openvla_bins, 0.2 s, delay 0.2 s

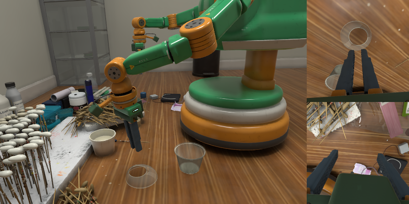R -61 -165 1068, 4 94 34, 6 -34 94, 80. L -50 126 598, 16 89 42, -64 -23 73, 13. Camera 428, -4 -94 -33

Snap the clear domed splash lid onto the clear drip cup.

129 141 133 128 128 128 255 128 141 133 128 128 128 41
